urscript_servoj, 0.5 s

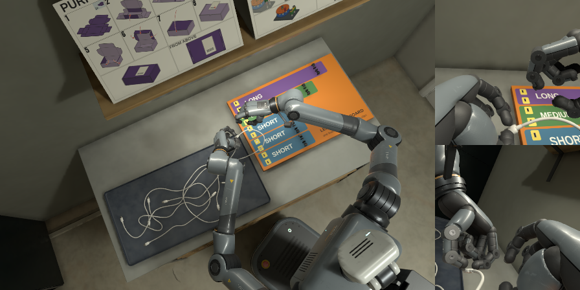R joints 9 61 -9 109 95 -37 -19, 601 -254 193, 26 47 -84, 76 44 48, 13, tips 17 26 108, 26 67 109, 6 44 75, -13 40 67. L joints 51 13 -52 80 50 -52 62, 595 -196 156, -30 -61 -74, -95 29 15, 0, tips 18 -34 108, 25 -55 109, 6 -45 63, -14 -43 56. Torso joints 709. Base. Camera 327 151 1508, 22 -19 -96, -78 -62 -5
servoj([0.1548, 1.0620, -0.1654, 1.8980, 1.6522, -0.6503, -0.3337]) # right
rq_move(220) # right
set_thumb([0.017, 0.026, 0.108]) # right
set_index([0.026, 0.067, 0.109]) # right
set_middle([0.006, 0.044, 0.075]) # right
set_ring([-0.013, 0.040, 0.067]) # right
servoj([0.8974, 0.2182, -0.9006, 1.4015, 0.8645, -0.9097, 1.0863]) # left
rq_move(255) # left
set_thumb([0.018, -0.034, 0.108]) # left
set_index([0.025, -0.055, 0.109]) # left
set_middle([0.006, -0.045, 0.063]) # left
set_ring([-0.014, -0.043, 0.056]) # left
set_torso([0.709])
set_base([0.000, 0.000, 0.0000])

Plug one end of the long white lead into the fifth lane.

servoj([0.2263, 0.9864, -0.1612, 1.8167, 1.7550, -0.7309, -0.5787]) # right
set_index([0.025, 0.066, 0.109]) # right
servoj([0.8986, 0.2176, -0.8994, 1.3981, 0.8682, -0.9091, 1.0819]) # left
set_thumb([0.020, -0.041, 0.105]) # left
set_index([0.025, -0.050, 0.105]) # left
set_middle([0.006, -0.045, 0.064]) # left
set_ring([-0.013, -0.043, 0.056]) # left
set_base([0.000, 0.000, 0.0002])
